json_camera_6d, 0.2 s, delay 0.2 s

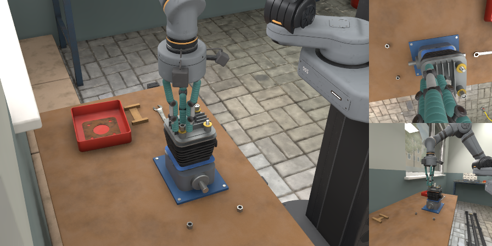R -5 1 1076, 0 79 61, -84 -33 43, 21. Base. Camera 852, 0 -80 -61
{"arm": {"position": [-0.005, 0.001, 1.076], "rotation": [-0.545, 0.513, -0.664, -0.839, -0.331, 0.433], "gripper": 0.021}, "base": [0.000, 0.000, 0.000]}

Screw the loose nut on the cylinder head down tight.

{"arm": {"position": [-0.005, 0.001, 1.076], "rotation": [0.279, 0.586, -0.761, -0.960, 0.172, -0.219], "gripper": 0.021}, "base": [0.000, 0.000, 0.000]}
